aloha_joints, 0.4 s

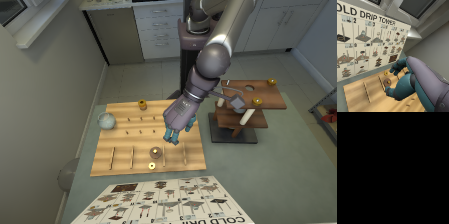R joints -17 61 -58 59 31 48 29, 738 -163 226, 0 0 -100, 63 -78 0, 40, tips 15 19 124, 24 75 125, 6 75 125, -10 40 66, -22 39 59. Torso joints 763. Base. Camera 957 -191 662, -58 -2 -82, 5 100 -5
[-0.294, 1.071, -1.008, 1.021, 0.546, 0.832, 0.508, 0.42, 0.015, 0.019, 0.124, 0.024, 0.075, 0.125, 0.006, 0.075, 0.125, -0.010, 0.040, 0.066, -0.022, 0.039, 0.059, 0.763, 0.000, 0.000, 0.000]

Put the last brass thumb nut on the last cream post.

[-0.020, 1.236, -0.898, 0.783, 0.594, 0.781, 0.434, 0.42, 0.015, 0.019, 0.124, 0.024, 0.075, 0.125, 0.006, 0.075, 0.125, -0.010, 0.040, 0.066, -0.021, 0.039, 0.059, 0.763, 0.000, 0.000, 0.000]
